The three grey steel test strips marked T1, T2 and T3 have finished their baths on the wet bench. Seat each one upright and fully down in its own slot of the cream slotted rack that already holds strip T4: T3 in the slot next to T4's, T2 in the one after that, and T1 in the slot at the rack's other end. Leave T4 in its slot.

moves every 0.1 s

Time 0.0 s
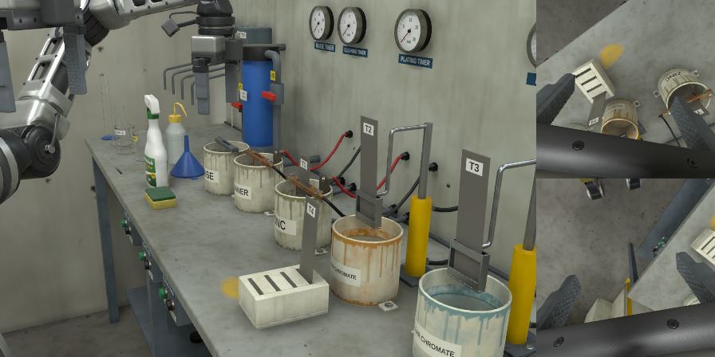C518 R434530410500600500534500594110e393499354 L476550501500600500533500594110e410512525

hold
R500497500 L500497500
R500491500e500491500 L500491500e500491500
R500483500e500482500 L500483500e500482500
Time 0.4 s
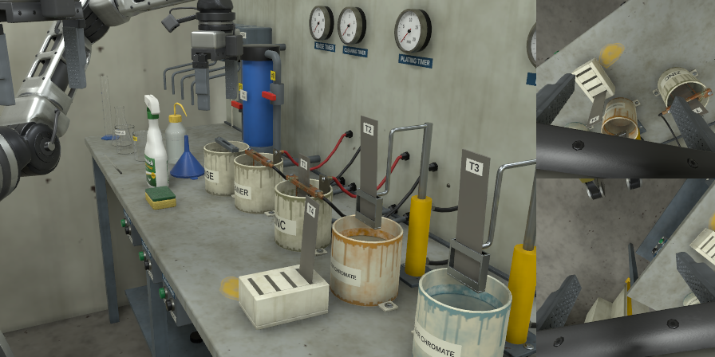C518 R434527410500600500534500594110e393498355 L476547501500600500533500594110e410510525

R500477500e500478500 L500477500e500478500
R500475500e500479501 L500475500e500478499
R500476500e500479501 L500476500e500478499
R500478500e500479500 L500478500e500479500
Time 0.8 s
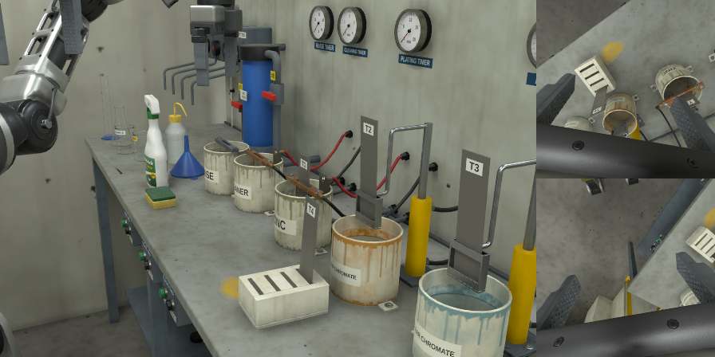C518 R434517410500600500534500594110e393488355 L476537501500600500533500594110e410500524

R500481500e500479499 L500481500e500480501
R500487500e500480497 L500487500e500482502
hold
hold
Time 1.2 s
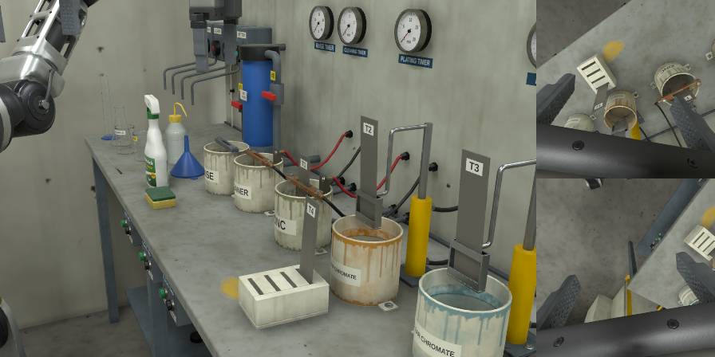C518 R434512410500600500534500594110e393480354 L476532501500600500533500594110e410493525

hold
hold
hold
L504503498499506495496
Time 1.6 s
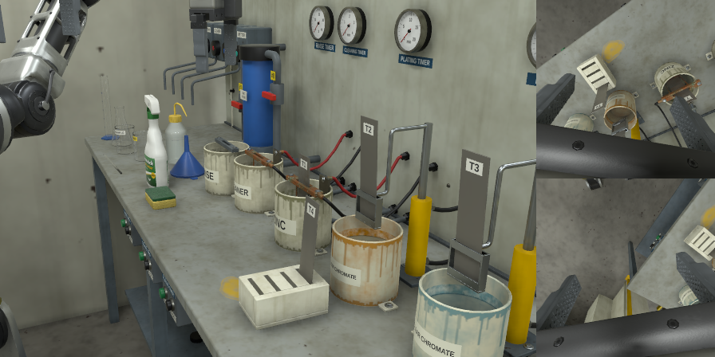C518 R434512410500600500534500594110e393481354 L476532501500600500533500594110e410494525

L508509496497512489488
L512515493494519483500
L516520490492524480491
L518524487490526481500e500548530
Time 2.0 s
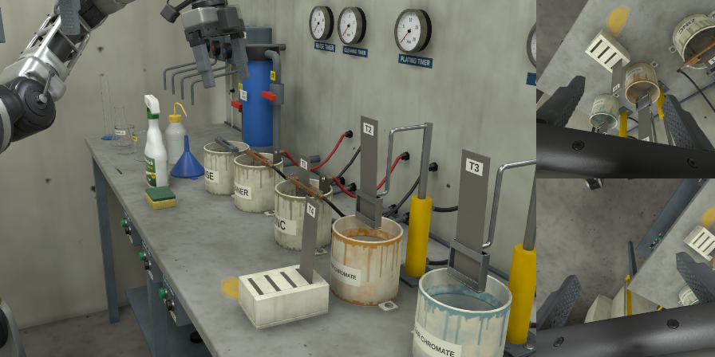C518 R434512410500600500534500594110e393481354 L482540498525596486561496579089e407506535

L520527484490528483488e505550525
L522530481491530484500e512551519
L522533479492531486495e518545511
L523535477494530490500
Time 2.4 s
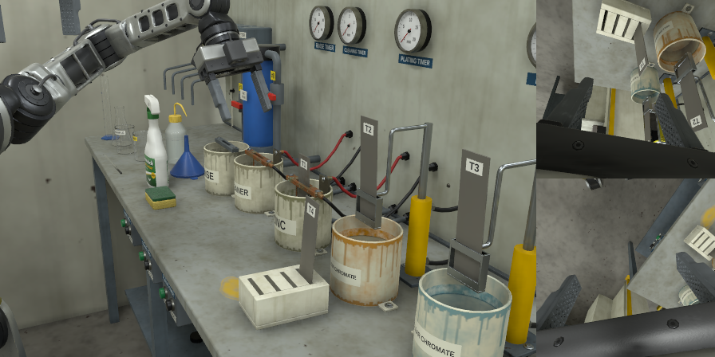C518 R434512410500600500534500594110e393481354 L490551490533587463586489550072e412527543

L524534477497528493500
L522529479501524496500
L520523483503519497500
L521522482506518497500
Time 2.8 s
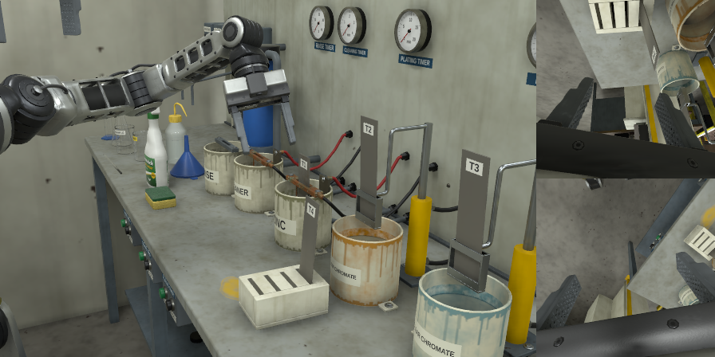C518 R434512410500600500534500594110e393481354 L501565481522585451598482513072e430550539

L523521478510519497500
L526519475514518498500
L528516475517517497500
L528511476519515495500e535493463
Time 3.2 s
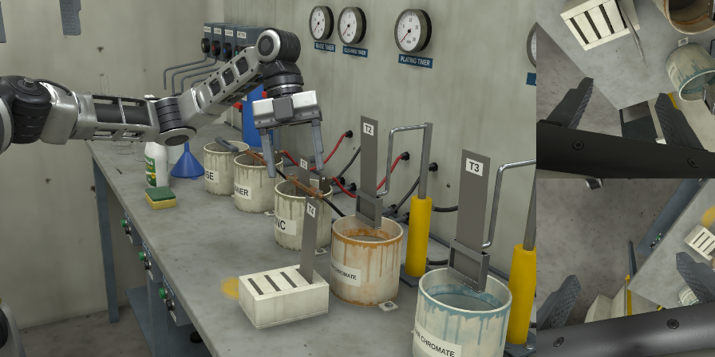C518 R434512410500600500534500594110e393481354 L513573470514593466596479481072e450561521

L528508477521514494500e530483466
L530505476524513492500e528478464
L534502475526513490500
L536498474528512488500
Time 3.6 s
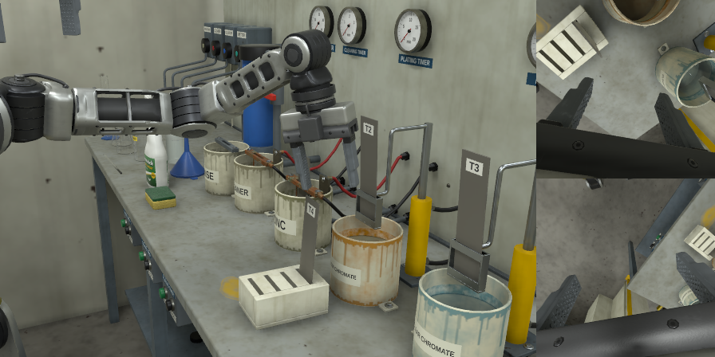C518 R434512410500600500534500594110e393481354 L526575459522598499587480454072e463553504

L537495473529512486500
L537491474529512483500
L537489474528512482500
L536488474527512480500
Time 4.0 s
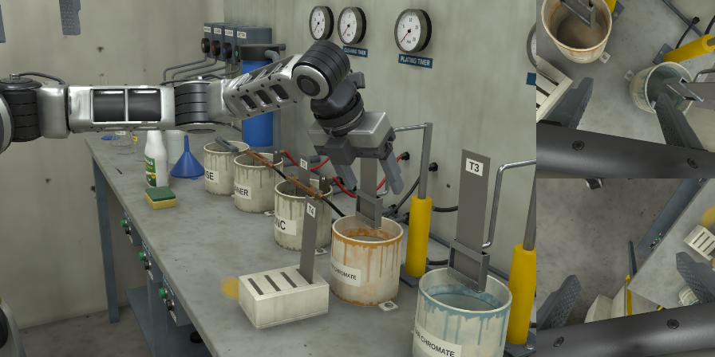C518 R434512410500600500534500594110e393481354 L540571449543585529574485434072e470546483

L536486474526512479500
L535484473525512478500
L534484473524512477500
L532485473522513477500
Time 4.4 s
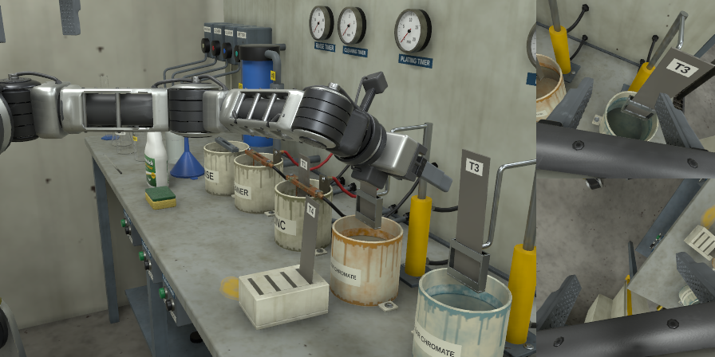C518 R434512409500600500534500594110e393481354 L557563435576546547555494417072e470544467

L529487475519512479500
L522491481514510483500
L515494487509507488500
L508498495504504494500
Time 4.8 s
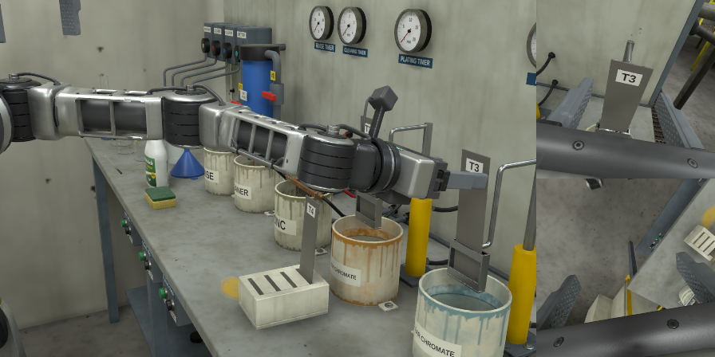C518 R434512410500600500534500594110e393481354 L565558428588519543543500410072e469546459

L502501499
hold
hold
hold
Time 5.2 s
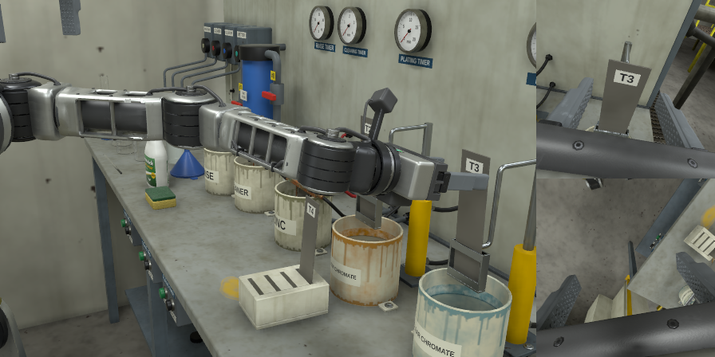C518 R434512410500600500534500594110e393481354 L565558428589518542543500410072e469546460

hold
hold
L501501501
hold
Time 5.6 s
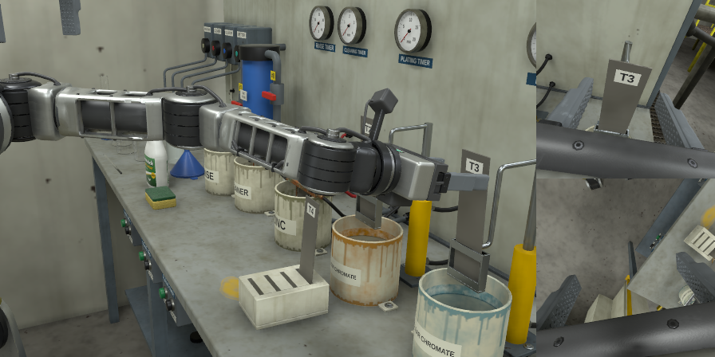C518 R434512410500600500534500594110e393481354 L566558428589518542543500409072e469547460

hold
hold
L509503504
L518505509
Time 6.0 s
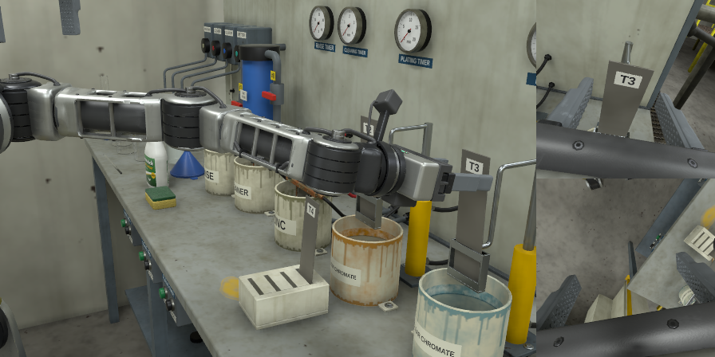C518 R434512410500600500534500594110e393481354 L568559430589518542543500410072e469547459

L521506509
L519504508
L511502505
hold
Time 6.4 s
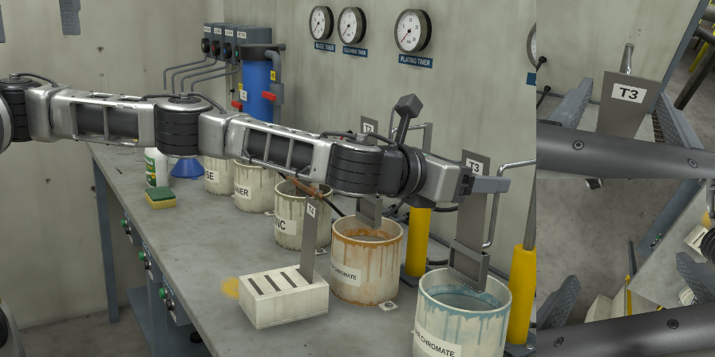C518 R434512409500600500534500594110e393481354 L575561433589518542543500410072e468548452

hold
L500500500500500500460
L500500500500500500460
L500500499500500500460
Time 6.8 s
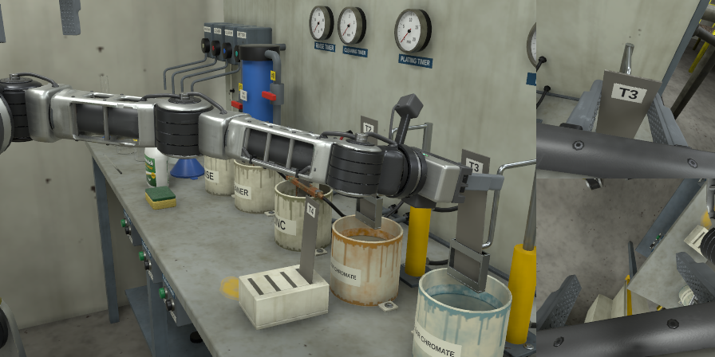C518 R434512410500600500534500594110e393481354 L575561433589518542543500410050e468548452

L500500500500500500490
L500500500500500500490
L500500500499500500490
hold
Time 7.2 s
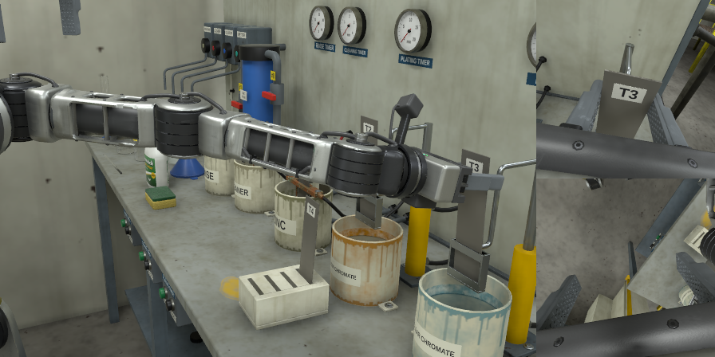C518 R434512410500600500534500594110e393481354 L575561433589519542543500410050e468548452

hold
L500500499500500500500
hold
hold
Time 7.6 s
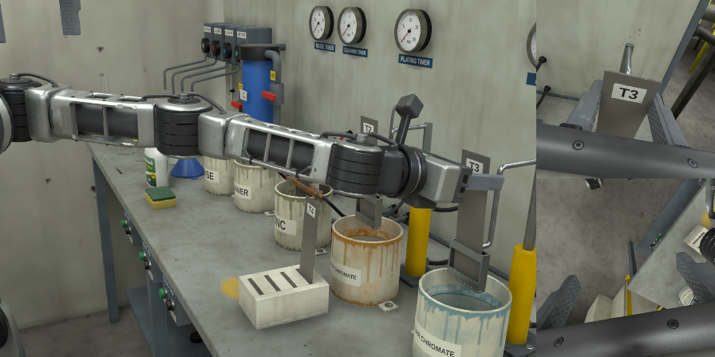C518 R434512410500600500534500594110e393481354 L575561432589518542543500410050e468548452

hold
hold
hold
L499499499
